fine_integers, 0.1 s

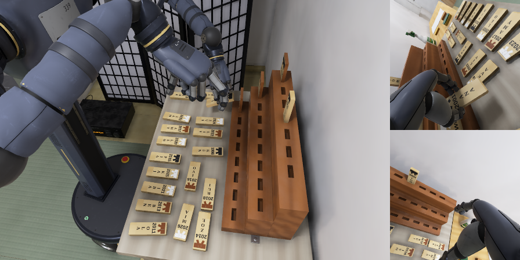R 540 -102 1205, 0 -1 -100, 100 0 0, 96, tips 15 -12 123, 24 105 124, 6 106 125, -10 40 67, -21 39 59. L 501 245 889, 33 6 -94, -24 97 -2, 30, tips 15 -25 124, 23 -70 125, 6 -70 125, -10 -40 59, -21 -39 53. Base. Camera 708 -489 1585, -27 60 -76, 93 36 -5
53997,-10235,120541,22204,22197,-82,9600,1505,-1227,12299,2371,10539,12434,608,10630,12534,-1018,4028,6669,-2108,3884,5941,50106,24513,88874,-3501,27742,282,3015,1534,-2491,12389,2309,-7016,12489,625,-6996,12465,-962,-3980,5897,-2095,-3909,5348,0,0,0

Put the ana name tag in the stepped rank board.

54039,-10224,120520,22211,22205,-56,9600,1492,-1200,12307,2377,10543,12432,543,10631,12533,-1022,4042,6615,-2076,3883,5941,52430,23427,92414,-3290,26135,479,1545,1811,-5411,11330,2159,-5537,12091,538,-5702,11959,-962,-4080,5697,-2095,-4009,5148,-1,-2,-3
